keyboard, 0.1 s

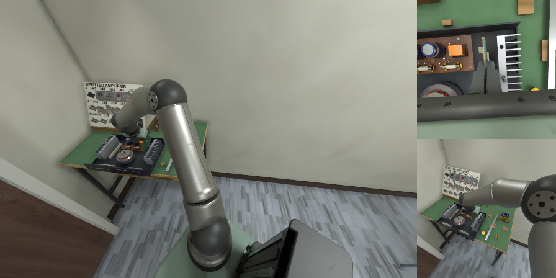R -367 575 571, 5 93 37, 99 0 -13, 2. Camera 687, 0 70 71, 100 0 0

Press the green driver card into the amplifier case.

> a1 f13 s5 x2
